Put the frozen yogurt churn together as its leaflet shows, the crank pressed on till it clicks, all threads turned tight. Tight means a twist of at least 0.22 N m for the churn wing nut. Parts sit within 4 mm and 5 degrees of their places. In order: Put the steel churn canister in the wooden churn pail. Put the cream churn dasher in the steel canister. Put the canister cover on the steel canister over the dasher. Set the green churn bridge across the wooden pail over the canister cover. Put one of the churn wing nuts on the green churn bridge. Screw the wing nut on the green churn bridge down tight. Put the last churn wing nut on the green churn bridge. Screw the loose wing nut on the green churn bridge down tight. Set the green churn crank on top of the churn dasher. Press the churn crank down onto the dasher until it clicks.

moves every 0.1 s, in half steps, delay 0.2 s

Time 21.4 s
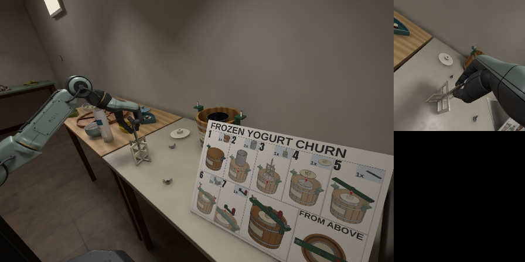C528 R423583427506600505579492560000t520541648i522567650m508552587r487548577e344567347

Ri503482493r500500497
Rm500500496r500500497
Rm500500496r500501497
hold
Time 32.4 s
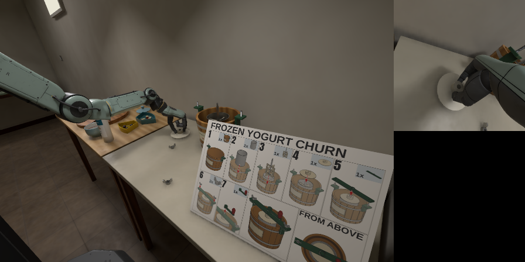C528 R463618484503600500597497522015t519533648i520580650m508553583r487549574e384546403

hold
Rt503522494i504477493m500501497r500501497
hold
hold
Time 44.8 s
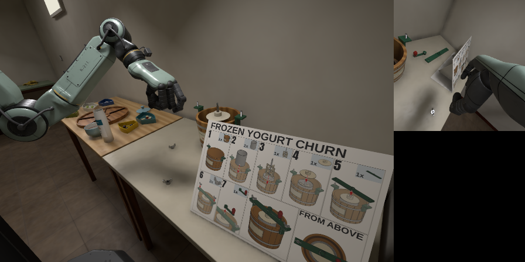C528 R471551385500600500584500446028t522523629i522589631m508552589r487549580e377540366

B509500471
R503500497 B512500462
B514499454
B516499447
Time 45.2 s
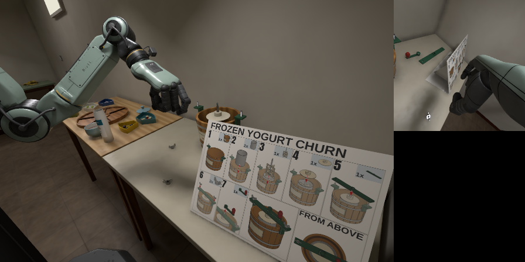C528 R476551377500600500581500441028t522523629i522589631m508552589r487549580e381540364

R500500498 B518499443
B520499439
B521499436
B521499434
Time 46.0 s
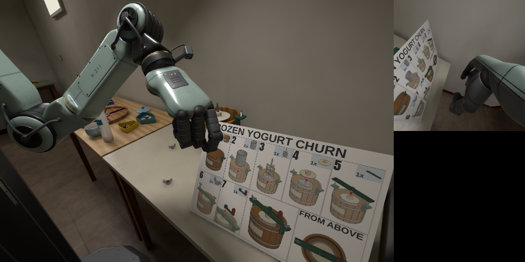C528 R495551327500600500555500417028t522523629i522589631m508552589r487549580e400540349

B516499451
B514499459
R500500502 B511499468
B507499478
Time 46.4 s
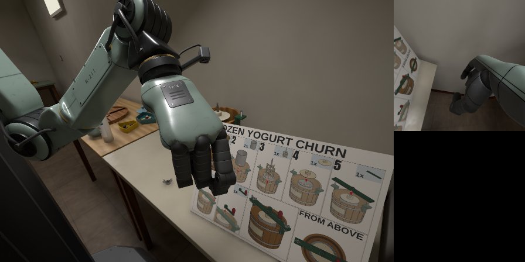C528 R497551304500600500541500409028t522523629i522589631m508552589r487549580e408540340

R499498502 B504499487
R497498505 B503499497
B506499507
B513500517
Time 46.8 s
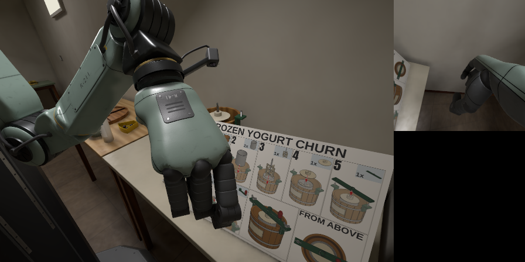C528 R497551295500600500536500407028t522523629i522589631m508552589r487549580e411540336

B522500527
B530500534
B537501542
R505502503 B543502551
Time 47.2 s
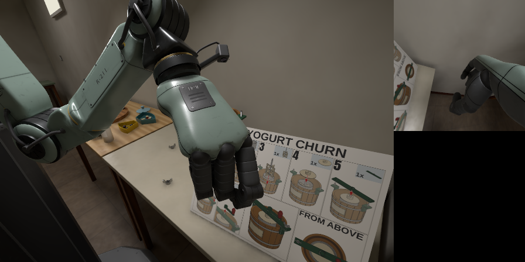C528 R506551302501600500541500409028t522523629i522589631m508552589r487549580e416540337

B548502556
B552502558
B555503561
B557503564
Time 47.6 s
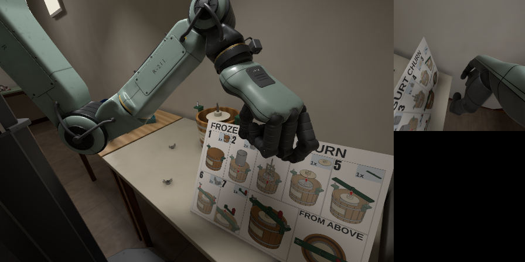C528 R531551322500600500554500416028t522523629i522589631m508552589r487549580e436540342

B557503564
B555503563
B553503561
B550503556
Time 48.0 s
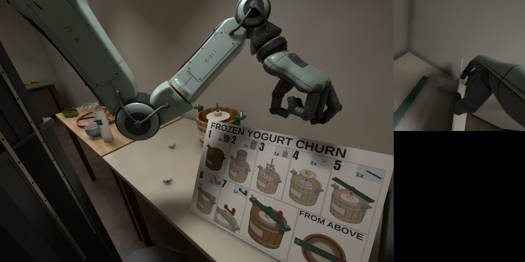C528 R558552353500600500570500428028t522523629i522589631m508552589r487549580e460540353

B545503550
B539502543
B532502534
R497496497 B525501527
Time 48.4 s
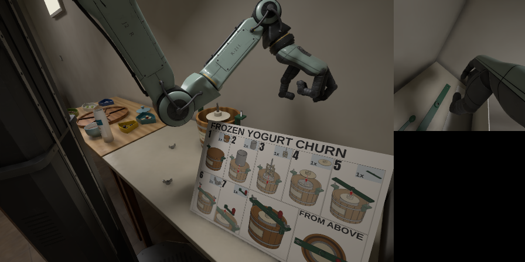C528 R575552383500600500581500441028t522523629i522589631m508552589r487549580e479540368

B517501517
R498498495 B509501508
hold
hold
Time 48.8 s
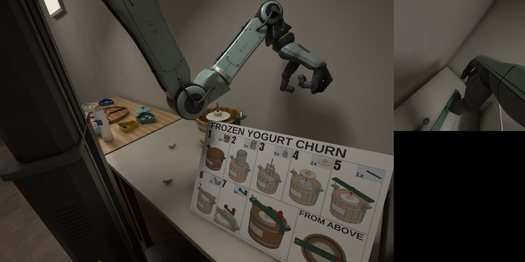C528 R582551397500600500585500447028t522523629i522589631m508552589r487549580e488540376

hold
hold
hold
hold
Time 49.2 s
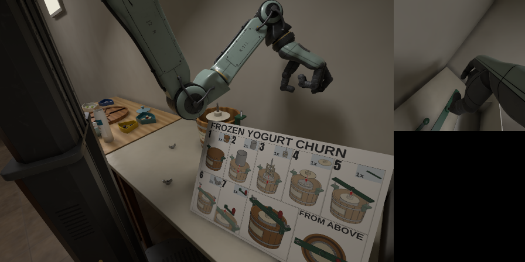C528 R582551396500600500585500447028t522523629i522589631m508552589r487549580e489540376

hold
R498498499
hold
B500500500
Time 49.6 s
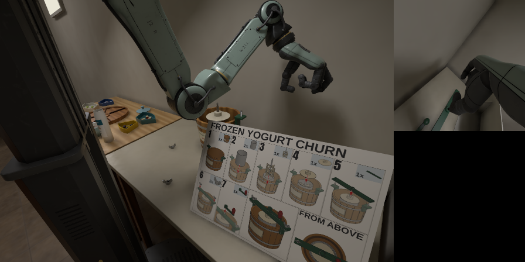C528 R582551397500600500585500447028t522523629i522589631m508552589r487549580e489540376

R501498496500504500500
R501492492501508503500
R503500475504516506500
R507520455507524509500
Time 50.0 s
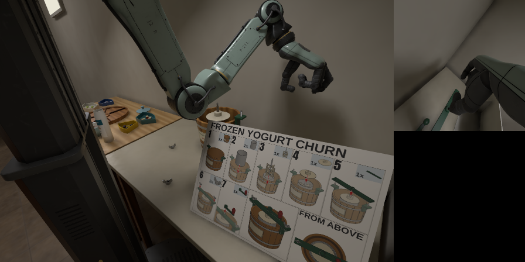C528 R582551396500600500584500446028t522523629i522589631m508552589r487549580e489540376

R512540442509530510500
R517554436511534511500
R520560437511534511500
R523562440510534508500
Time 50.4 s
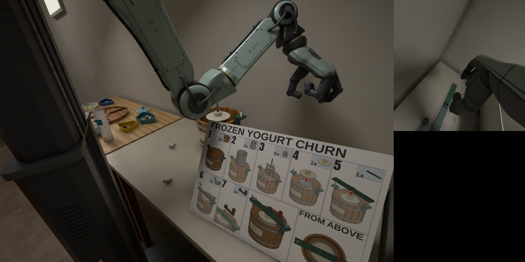C528 R584557386494600507571509431028t522523629i522589631m508552589r487549580e492539375

R527560446507536505500
R529558453505536504500
R531554460506536502500
R533552466504536501500
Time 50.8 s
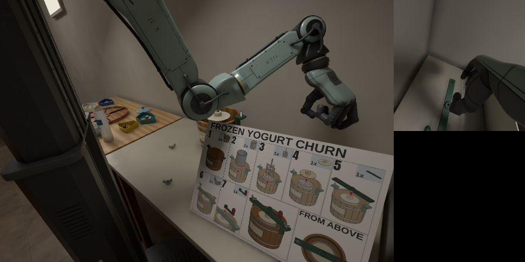C528 R589570374491598517549519415028t522523629i522589631m508552589r487549580e496538371

R533550470502538501500
R534548473503538499500
R532546478501536498500
R531544482498536499500
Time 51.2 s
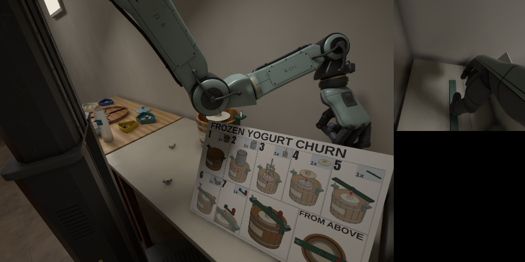C528 R596582367494597523523523405028t522523629i522589631m508552589r487549580e504535369

R527542485498538499500
R524540488498538499500
R520540493496536499500
R514540497496536500500
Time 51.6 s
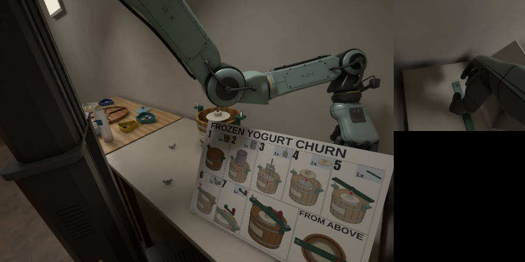C528 R603592363501597523494523403028t522523629i522589631m508552589r487549580e513530369

R502540501496536500500
R491540505493536502500
R469540514490536503500
R444538523488534504500
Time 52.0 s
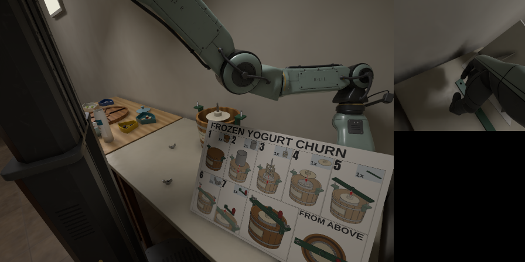C528 R605602362507598518467520408028t522523629i522589631m508552589r487549580e523523370

R420536529489528506500
R406528532488522508500
R400526532488518508500
R401524532491516507500
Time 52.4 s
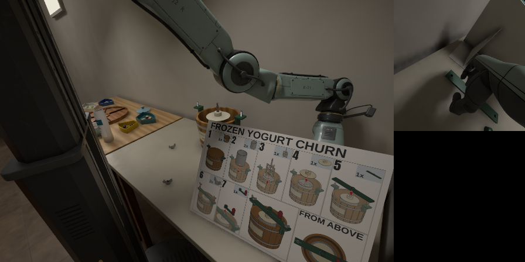C528 R592610367506599508445510417028t522523629i522589631m508552589r487549580e522523374

R418520528493514508500
R443518520495514507500
R470514512499510504500
R490506503
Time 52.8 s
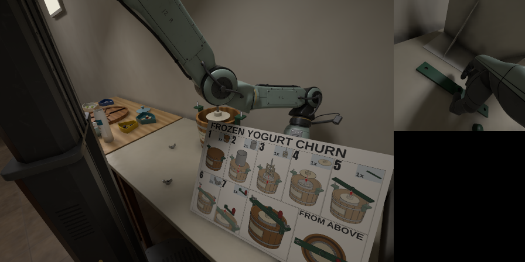C528 R572615373502600500435501424028t522523629i522589631m508552589r487549580e509531376

hold
R500500500
hold
hold
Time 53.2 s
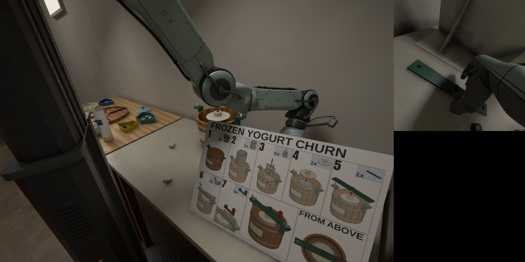C528 R569616374501600500433500426028t522523629i522589631m508552589r487549580e508532376

hold
R500498500
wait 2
R500502500
R500516500
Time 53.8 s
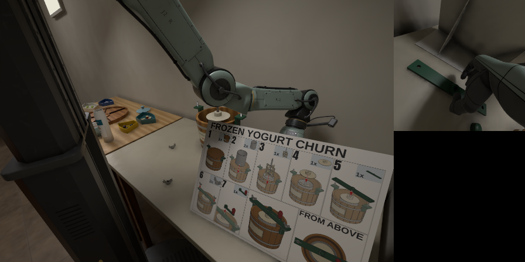C528 R569616374501600500433500426028t522523629i522589631m508552589r487549580e508532376

R498532499
R498538499
R498538499
R498528499
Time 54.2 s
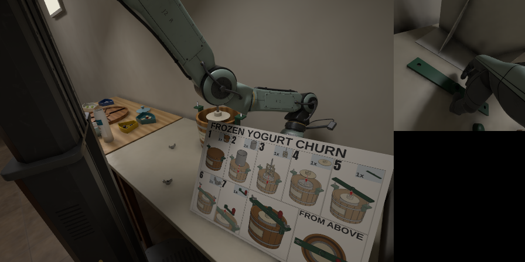C528 R569620374501600500433500426028t522523629i522589631m508552589r487549580e509531377

R500518500
hold
hold
Rt500501500i500499500
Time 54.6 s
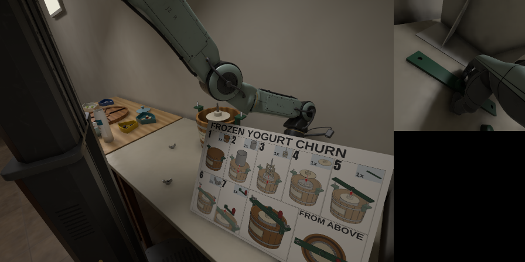C528 R569626374500600500433500426028t522523629i522589630m508552589r487549580e513529378

Rt501504500i501495500
Rt501508500i501492501
Rt500510500i501490501
R500502500t500502499i500499500r500500499
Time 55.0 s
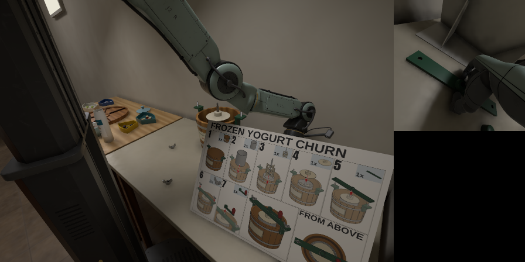C528 R569626374501600500433500426025t522525629i522586630m508552589r487549580e513529378

Rt501506498i501496498m500500497r500500497
Rt501511495i501491495m500500496r500500496
Rt501512496i502489496
Rt501514496i502487496m500500496r500500497
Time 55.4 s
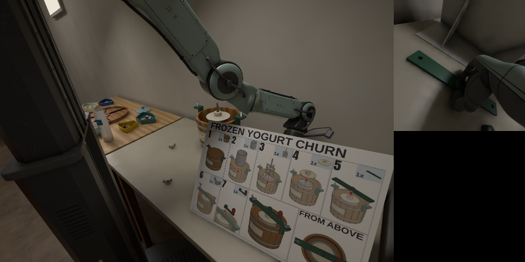C528 R569627374501600500433500426018t523530628i523582629m508552588r487549578e513529378

Rm500500496r500500497
R500502500i502486496m500500496r500500497
R500504500t501514495i502486495m500500496r500500497
Rm500500496r500501497
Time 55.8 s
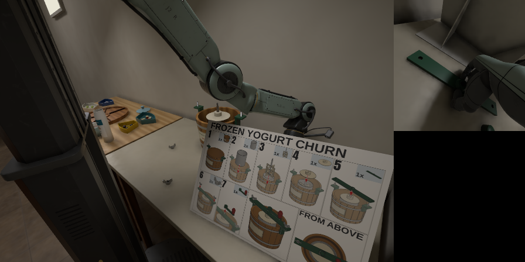C528 R569627374501600500433500426018t523531629i523582630m508552583r487549574e513529378

hold
Rm500501497r500501497
R500502500
hold
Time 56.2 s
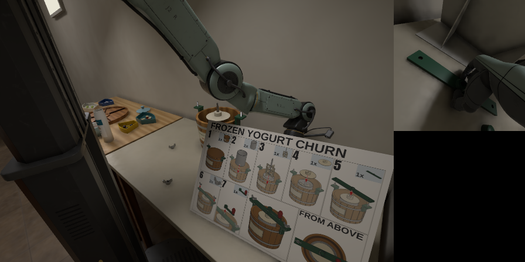C528 R569627374501600500433500426018t523531629i523582630m508552578r487550570e513529378

Rm500501499r499501498
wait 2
R500488500
R503470497500496500500
R519446490500484500500
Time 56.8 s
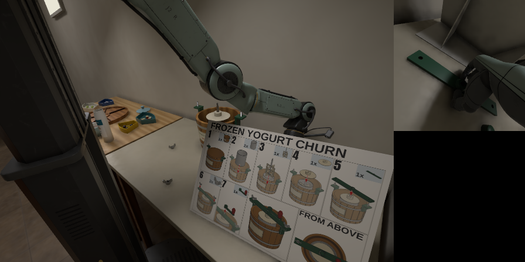C528 R569627374501600500433500426019t523531629i523582630m508554576r486551567e513529378

R533424481499472502500
R547414473497466501500
R557414469497464501500
R560418468497462501500
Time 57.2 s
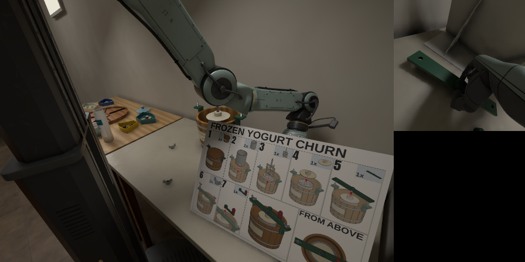C528 R573616371500600500442500418018t523531629i523582630m508554576r486551567e508532376

R559420469496462500500
R553424474496462500500
R549428478496462499500
R541432482496462499500
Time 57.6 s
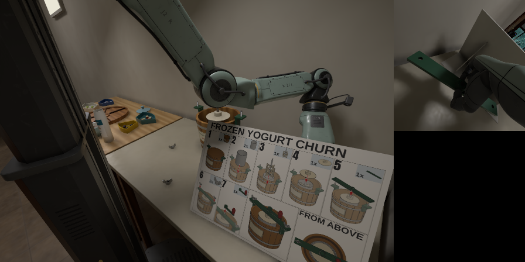C528 R586597364499600498468498405018t523531629i523582630m508554576r486551567e509532375

R536434484496464499500
R528438489496464499500
R521442495498462499500
R512446503498462499500
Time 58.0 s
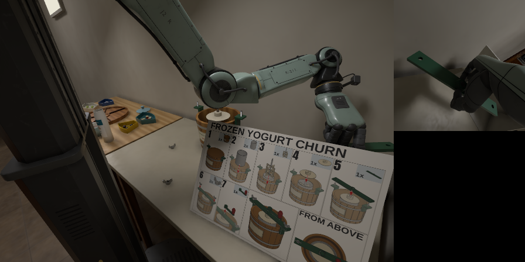C528 R595582360500600496497496400018t523531629i523582630m508554576r486551567e508532373

R503448508498462499500
R492452514498462499500
R486456520500462500500
R479460526501462498500
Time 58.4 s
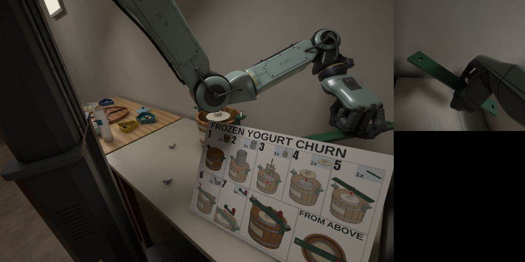C528 R599570360502600495526495404018t523531629i523582630m508554576r486551567e504535372

R471464530501464498500
R463468533500464500500
R459468538500462500500
R455472543502462501500
